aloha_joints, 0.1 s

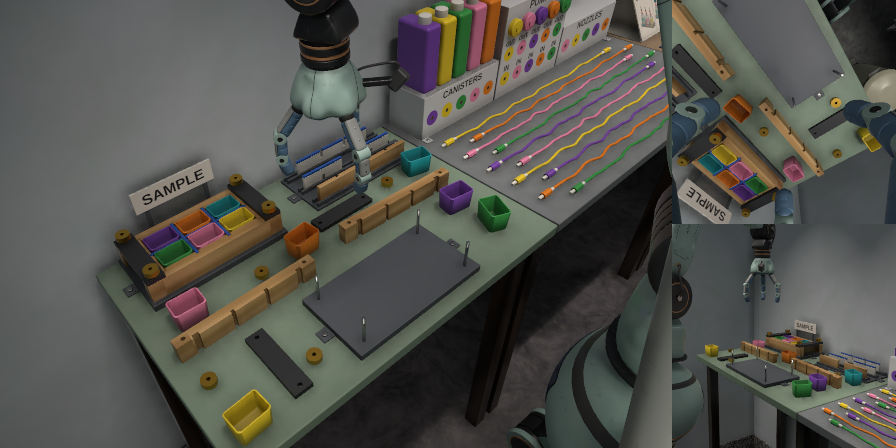R joints -22 7 105 -4 61 -90, 393 153 1056, 0 -1 -100, -41 91 0, 110, tips 0 -65 147, 54 31 147, -54 31 147. Torso joints 251. Base. Camera -93 534 1496, 59 -46 -67, -65 -76 -5
[-0.380, 0.115, 1.829, -0.072, 1.059, -1.578, 0.77, 0.000, -0.065, 0.147, 0.054, 0.031, 0.147, -0.054, 0.031, 0.147, 0.251, 0.000, 0.000, 0.000]

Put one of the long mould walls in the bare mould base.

[-0.432, 0.220, 1.812, -0.080, 0.962, -1.795, 0.65, 0.000, -0.058, 0.147, 0.044, 0.025, 0.147, -0.044, 0.025, 0.147, 0.251, 0.000, 0.000, 0.000]
